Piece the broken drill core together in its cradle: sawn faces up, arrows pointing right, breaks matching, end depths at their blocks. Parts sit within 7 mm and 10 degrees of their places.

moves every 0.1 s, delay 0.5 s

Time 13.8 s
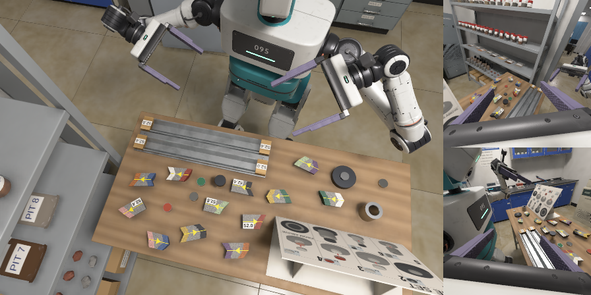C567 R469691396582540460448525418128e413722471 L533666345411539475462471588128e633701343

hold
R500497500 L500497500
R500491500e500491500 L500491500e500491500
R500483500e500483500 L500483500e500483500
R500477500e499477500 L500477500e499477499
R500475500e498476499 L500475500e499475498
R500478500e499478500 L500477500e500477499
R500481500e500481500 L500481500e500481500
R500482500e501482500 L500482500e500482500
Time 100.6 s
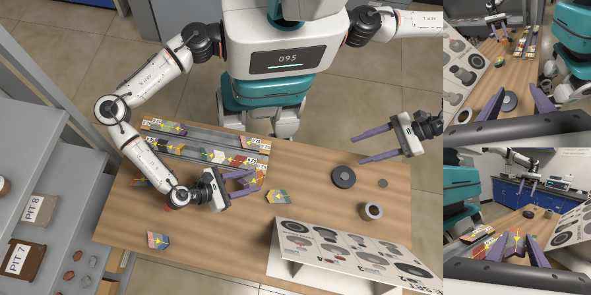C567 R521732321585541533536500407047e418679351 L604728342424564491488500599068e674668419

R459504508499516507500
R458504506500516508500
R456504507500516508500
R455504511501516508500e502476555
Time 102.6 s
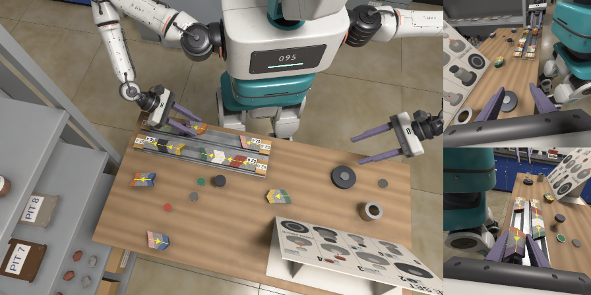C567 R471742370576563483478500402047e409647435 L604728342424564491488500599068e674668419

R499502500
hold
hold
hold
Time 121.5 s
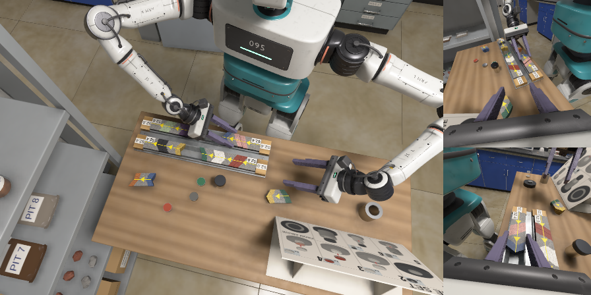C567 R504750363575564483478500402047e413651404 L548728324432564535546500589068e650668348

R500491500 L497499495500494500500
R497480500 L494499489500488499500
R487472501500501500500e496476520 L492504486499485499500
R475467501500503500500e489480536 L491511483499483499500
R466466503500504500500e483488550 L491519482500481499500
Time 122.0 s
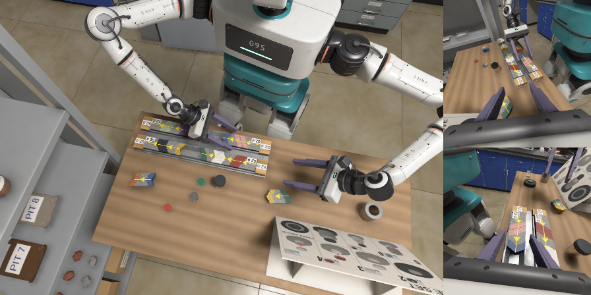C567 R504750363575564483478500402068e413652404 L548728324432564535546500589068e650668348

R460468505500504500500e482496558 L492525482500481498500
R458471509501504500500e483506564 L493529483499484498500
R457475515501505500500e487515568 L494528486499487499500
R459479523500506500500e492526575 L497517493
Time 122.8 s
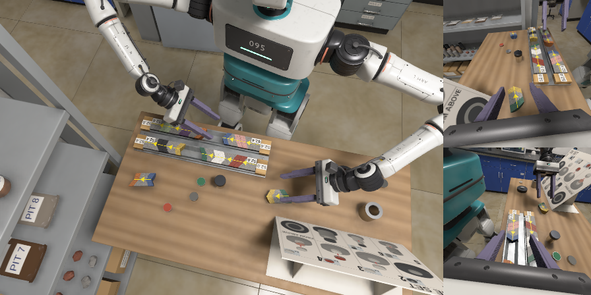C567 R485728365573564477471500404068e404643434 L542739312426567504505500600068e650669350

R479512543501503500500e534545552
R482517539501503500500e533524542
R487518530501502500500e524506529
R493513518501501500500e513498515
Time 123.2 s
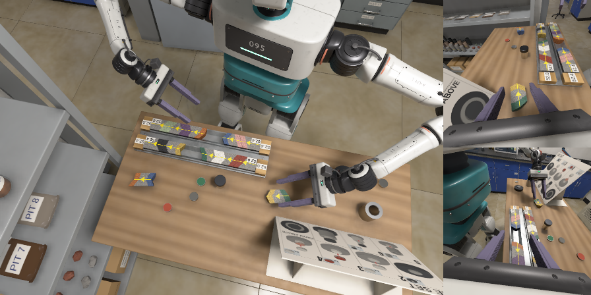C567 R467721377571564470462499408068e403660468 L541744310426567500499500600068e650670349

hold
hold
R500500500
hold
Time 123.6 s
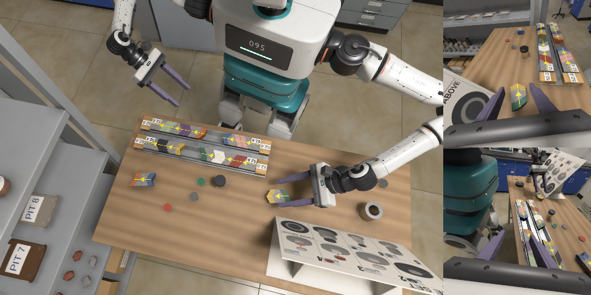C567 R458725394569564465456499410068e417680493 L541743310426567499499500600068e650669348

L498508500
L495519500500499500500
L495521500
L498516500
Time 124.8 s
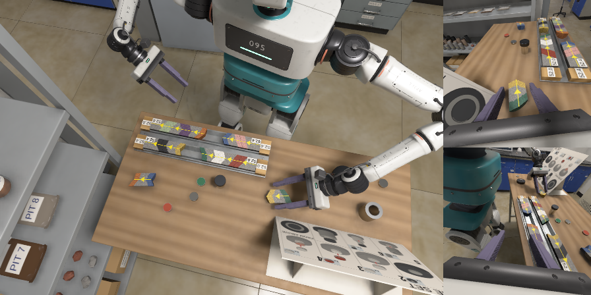C567 R456728399568564465455500411068e420680497 L540752310426567499498500600068e647672345

hold
hold
hold
hold
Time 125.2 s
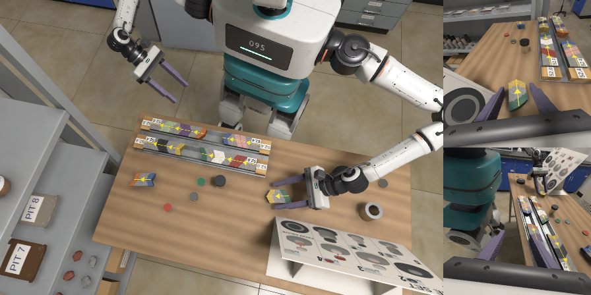C567 R456728399568564465455500411068e420680497 L540752310426568499498500600068e647672344

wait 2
L500489500
L498478501
L487472509500502501500
L475471518500503501500
L465477526500504500500
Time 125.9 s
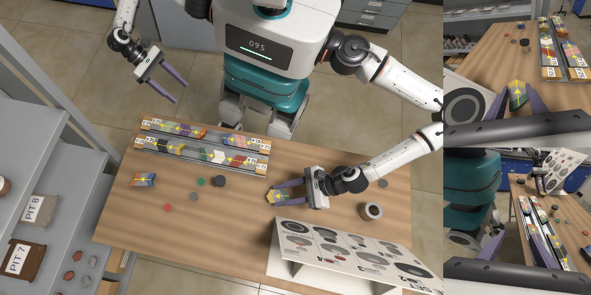C567 R456728399568564465455500411068e420680497 L540752310426568499498500600047e647672344

L459485530500505500500
L455492532500505501500
L454497531500505501500e467507468
L453499530500504501500e462507467
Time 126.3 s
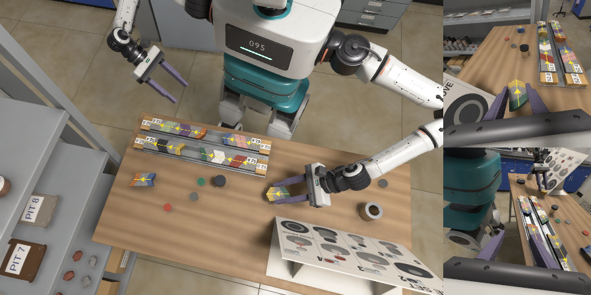C567 R456728399568564465455500411068e420680497 L537745312426567500499500600047e648670346

L453499528500504500500e455509468
L452500527501504500500
L452501525500504501500
L451502525500504501500
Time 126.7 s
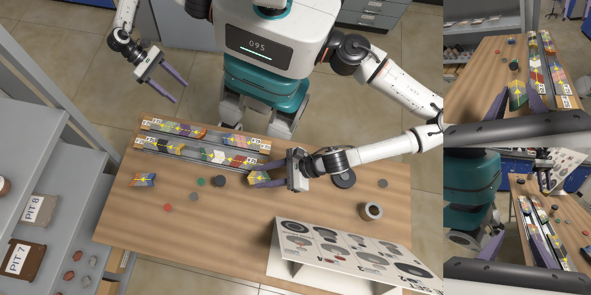C567 R456728399568564465455500411068e420680497 L520738324426568504506500600047e640673337

L451503523500503500500e443515485
L451504521500503500500e443513490
L453505520500503501500e447512495
L460505517500502501500
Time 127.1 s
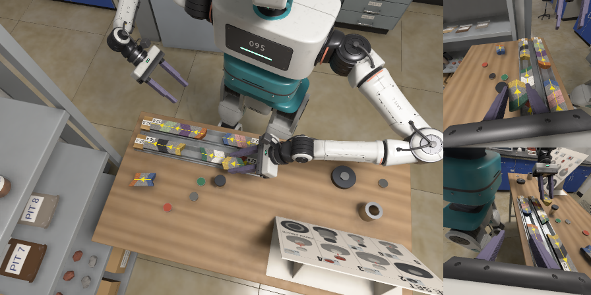C567 R456728399568564465455500411068e420680497 L498738336427568510513500599047e621677322

L469505512500502500500
R500500500 L483503506
hold
hold
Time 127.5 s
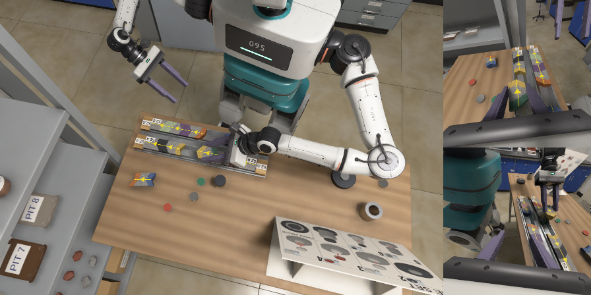C567 R456728399568564465455500411068e420680497 L476739346428568514519500598047e596684315

hold
L500499500
hold
L500502500
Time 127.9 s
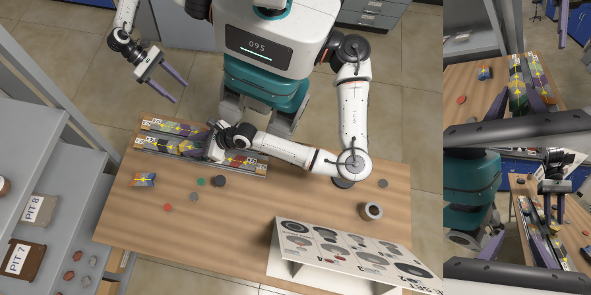C567 R456728399568564465455500411068e420680497 L462741352428568516522500598047e580687314

L501507500
L501511500
L501512499
L501513500
L500513500
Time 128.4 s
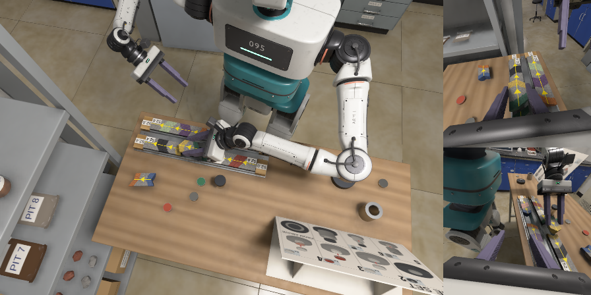C567 R456728399568564465455500411068e420680497 L462741352428567516522500598047e581687315

L500510500
L500507500
L500504500500499500521
hold
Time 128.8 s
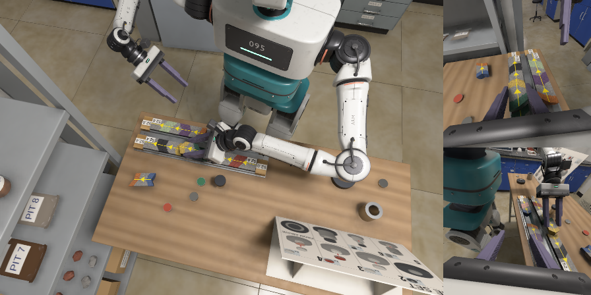C567 R456728399568564465455500411068e420680497 L462745352428567516522500598047e581690315

hold
hold
hold
hold
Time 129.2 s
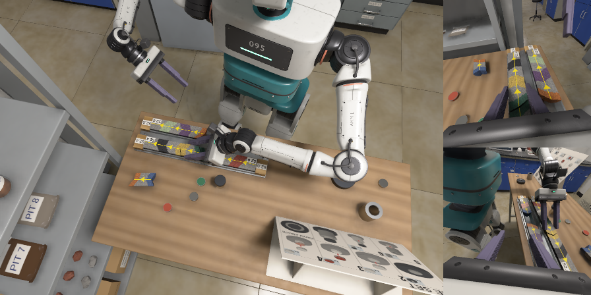C567 R456728399568564465455500411068e420680497 L462750352428567516522500598047e581693316

hold
hold
L499491499e499490497
L496481497
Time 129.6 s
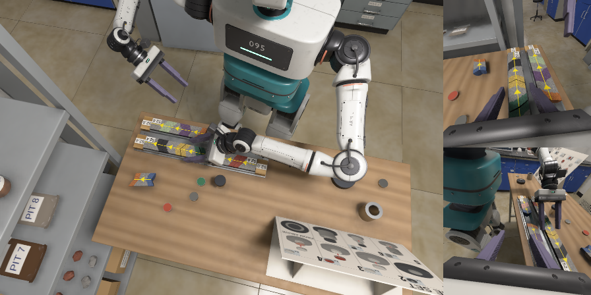C567 R456728399568564465455500411068e420680497 L462751352428567515521500598068e581693316

L484477488500499501500
L472479479501498501500
L463485473501497501500
L458492469500496502500
L456498467500496502500e467497506
L455503467500495502500e466499509
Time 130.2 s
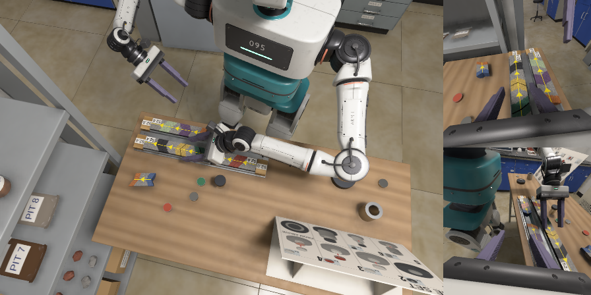C567 R456728399568564465455500411068e420680497 L461745351428567515521500598068e580690315

L455506469500493503500
L458508473500492504500
L469508483500491504500
L481506494499490504500
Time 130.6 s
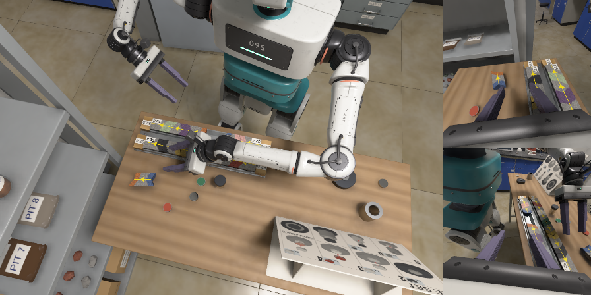C567 R456728399568564465455500411068e420680497 L444740338425565513516500599068e569685315

L491503499499493503500
hold
hold
hold
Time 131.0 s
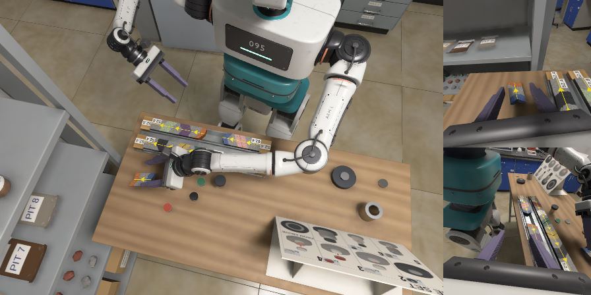C567 R456728399568564465455500411068e420680497 L426742325422562506507499600068e554687321

L497511500
L495521500
L496521500
L497515500
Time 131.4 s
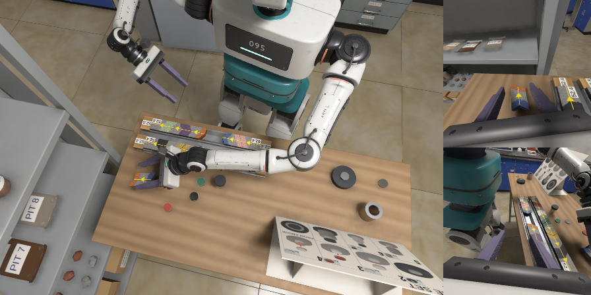C567 R456728399568564465455500411068e420680497 L422743325420560499499500600068e550689323

L499508500
hold
L500501499
hold
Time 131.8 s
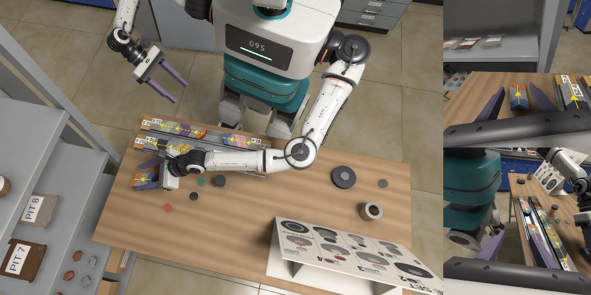C567 R456728399568564465455500411068e420680497 L421749325420560499499500600068e548692325

L500500500500500500467
hold
hold
hold
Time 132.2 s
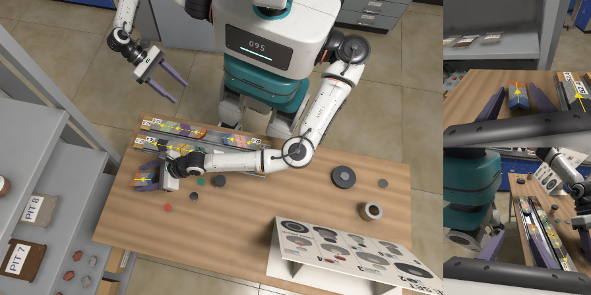C567 R456728399568564465455500411068e420680497 L420752325420560499499500600068e547694326

hold
hold
hold
hold
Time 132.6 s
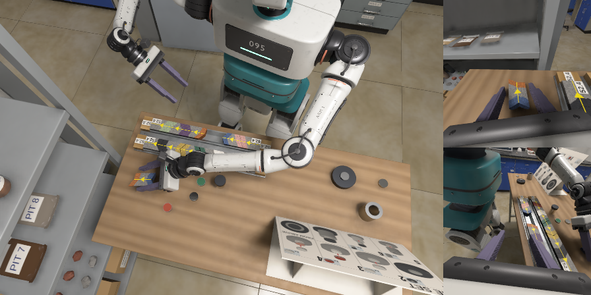C567 R456728399568564465455500411068e420680497 L420752325420560499499500600053e547694326

L500489500
L502478501e503487493
L513471507500503500500e514482486
L526471514500506500500
L537477522500508500500
L544485528500508500500
L547492531501506500500
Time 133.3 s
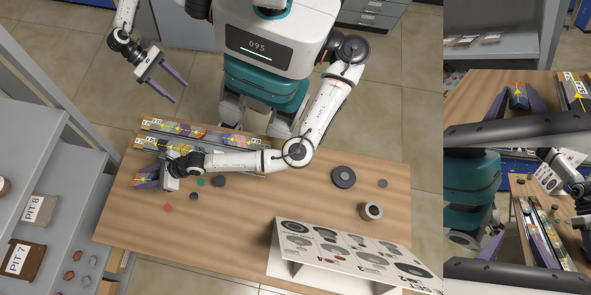C567 R456728399568564465455500411068e420680497 L420751325420560499499500600047e548693326

L547497532501505500500e538504492
L546500533500505500500e537505495
L546502533501505500500e536507498
L546503533501504500500e536510501
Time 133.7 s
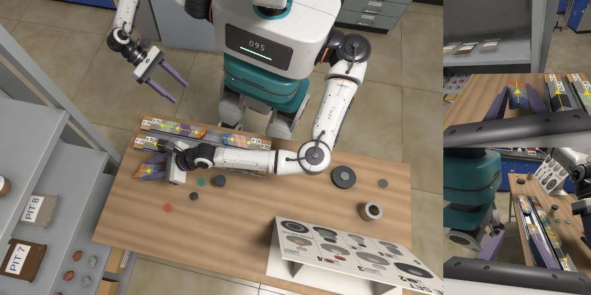C567 R456728399569564465455500411068e420680497 L431739330420560504506500600047e558687319

L546505533500504500500e535510503
L544505533500504500500
L543505532501504500500
L537506527
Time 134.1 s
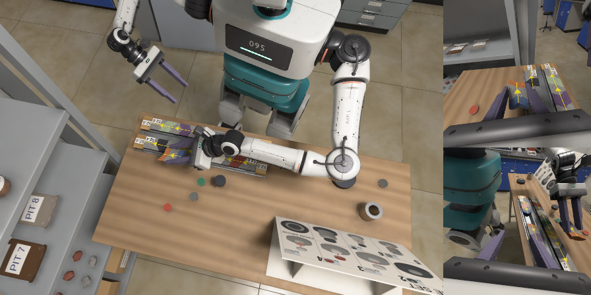C567 R456728399569564465455500411068e420680497 L451737344421560510513501599047e576688315

L529505522500502499500
L516503513500502499500e510501503
Le503498500
hold
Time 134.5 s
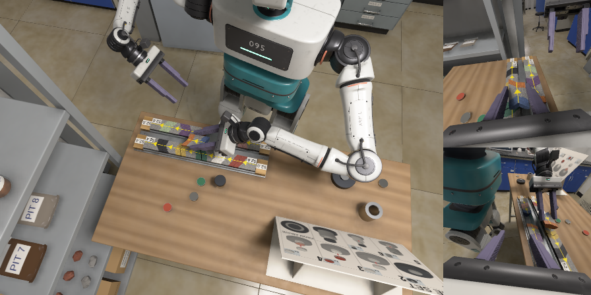C567 R456728399569564465455500411068e420680497 L471739358421560515519501598047e592693317

hold
L501505500
L501511500500500501500
L501513500
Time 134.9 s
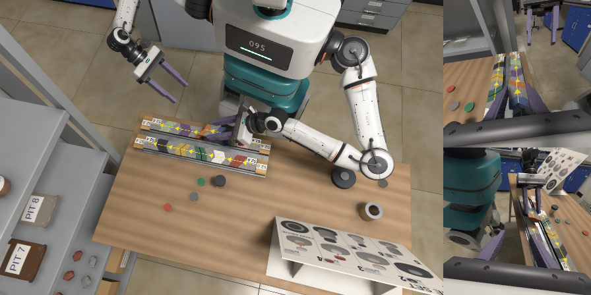C567 R456728399568564465455500411068e420680497 L483741368422560517521500598047e601697320

L501513500
L500513501e500504502
L500512500
L500509500
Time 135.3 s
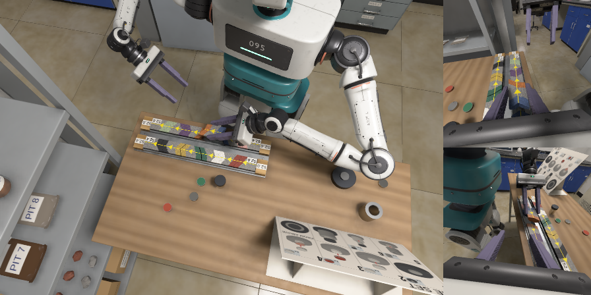C567 R456728399568564465455500411068e420680497 L483742368422560518522500598047e601697320

L500506500500500500521
hold
hold
hold
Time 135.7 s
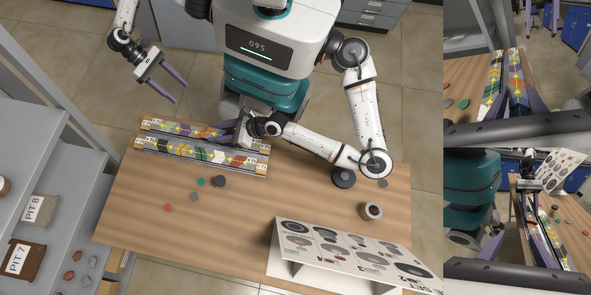C567 R456728399568564465455500411068e420680497 L483748368422560518522500598047e602700322

hold
hold
hold
hold
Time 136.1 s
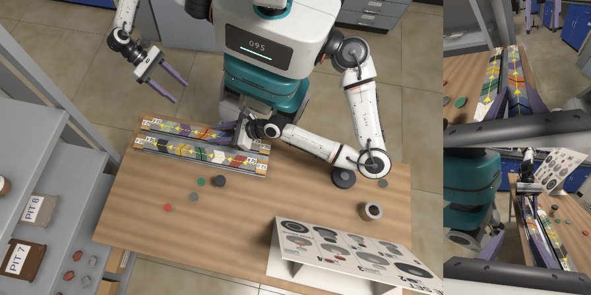C567 R456728399568564465455500411068e420680497 L483751368422560518522500598047e603701322

L501491499
L503481496
L510476483500498499500
L517476469500497499522
L524479461500496499500e534461499
L528483458500496499500e539458504
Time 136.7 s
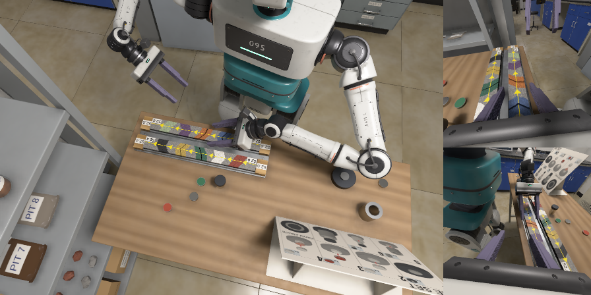C567 R456728399568564465455500411068e420680497 L483751368422560518522500598068e603701322

L531485458500496499500
L533486458500495499500
L536486461500495499500
L540486465500495499500
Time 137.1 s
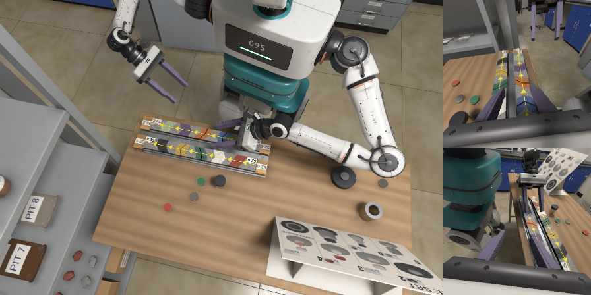C567 R456728399569564465455500411068e420680497 L488741360422560515519500598068e609692320

L543488469500496499500
L546490474500496498500
L549491478500496498500
L551494483500496499500
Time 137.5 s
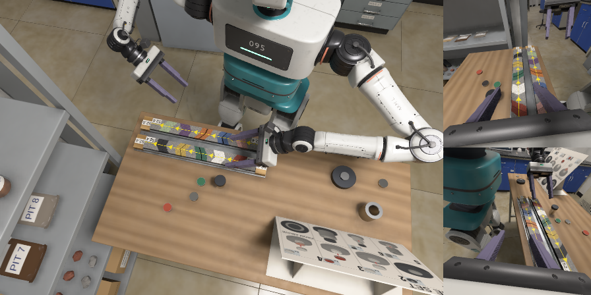C567 R456728399569564465455500411068e420680497 L502734342422561510512500599090e627675325

L552498486500496499500
Re500500500 L550500488500496499500e522500548
L543503491500496499500
L534505494500497499500
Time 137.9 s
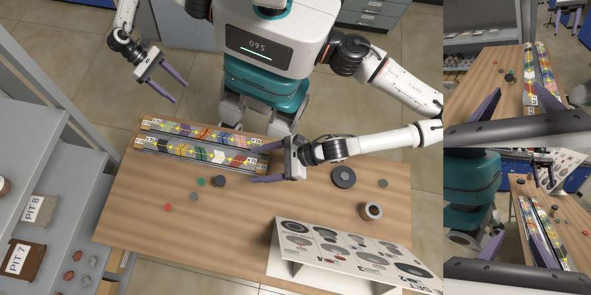C567 R456728399569564465455500411068e420680497 L521728328422563504505500600090e645669342

L519505498
L506502499
hold
hold
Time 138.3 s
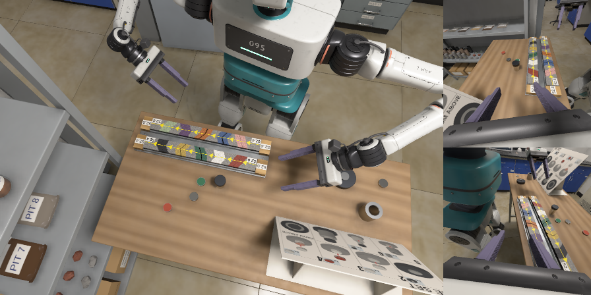C567 R456728399569564465455500411068e420680497 L544726322423564499498500600090e657668363

hold
hold
hold
hold
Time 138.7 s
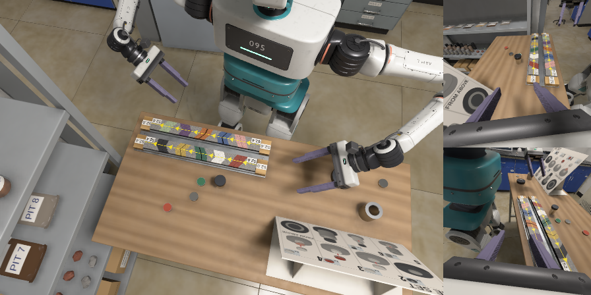C567 R456728399568564465455500411068e420680497 L553728320423564497495500600090e659668372

hold
hold
hold
hold
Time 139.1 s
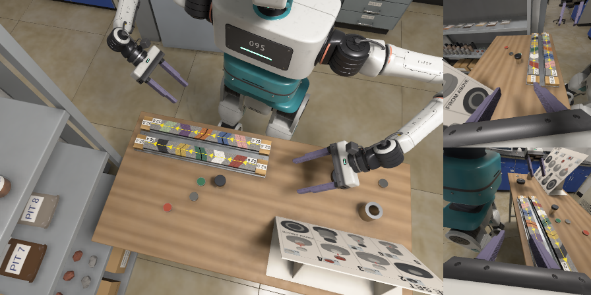C567 R456728399568564465455500411068e420680497 L553728320423564497496500600090e659668371

hold
hold
hold
hold
